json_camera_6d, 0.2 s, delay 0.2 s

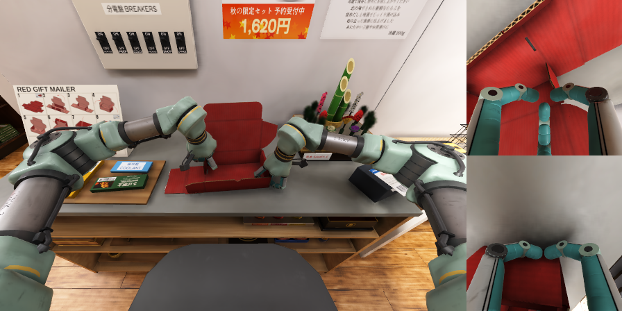R 132 100 620, -16 67 73, -43 62 -66, 10, tips 0 -12 130, 9 4 129, -15 8 132. L -92 17 607, 8 47 88, -99 10 4, 18, tips 0 19 130, 15 -9 130, -12 -7 130. Base. Head 0 42. Camera 498, 0 -74 -67
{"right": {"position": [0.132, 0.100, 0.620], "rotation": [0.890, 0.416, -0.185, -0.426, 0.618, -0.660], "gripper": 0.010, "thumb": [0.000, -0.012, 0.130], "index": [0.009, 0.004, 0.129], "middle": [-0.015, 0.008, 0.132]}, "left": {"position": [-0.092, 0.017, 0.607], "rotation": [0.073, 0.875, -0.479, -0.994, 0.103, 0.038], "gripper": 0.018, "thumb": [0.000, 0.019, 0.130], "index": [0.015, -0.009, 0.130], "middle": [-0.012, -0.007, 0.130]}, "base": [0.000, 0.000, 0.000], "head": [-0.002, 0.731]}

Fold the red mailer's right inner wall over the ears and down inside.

{"right": {"position": [0.132, 0.100, 0.620], "rotation": [0.890, 0.416, -0.184, -0.425, 0.618, -0.662], "gripper": 0.000, "thumb": [0.000, -0.010, 0.130], "index": [0.008, 0.005, 0.129], "middle": [-0.009, 0.006, 0.129]}, "left": {"position": [-0.092, 0.011, 0.602], "rotation": [0.072, 0.874, -0.481, -0.994, 0.103, 0.037], "gripper": 0.025, "thumb": [0.000, 0.020, 0.132], "index": [0.018, -0.010, 0.132], "middle": [-0.017, -0.011, 0.132]}, "base": [0.000, 0.000, 0.000], "head": [-0.001, 0.732]}
